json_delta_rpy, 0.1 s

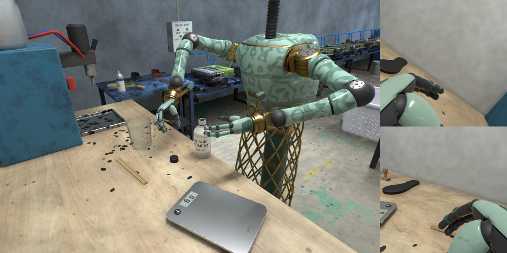R 528 -15 124, 7 62 -78, 99 8 15, 46, tips 13 10 105, 18 69 106, 3 69 105. L 461 140 175, 48 -87 -10, -88 -48 0, 81, tips 13 10 103, 18 -89 104, 3 -90 105. Camera 870 637 473, -49 -76 -43, -83 56 -4

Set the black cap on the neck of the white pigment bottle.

{"right": {"position": {"x": 4.9, "y": 3.2, "z": -12.3}, "rotation": {"roll": -3.0, "pitch": 1.2, "yaw": 1.6}}, "left": {"position": {"x": -12.0, "y": -10.0, "z": -18.3}}}
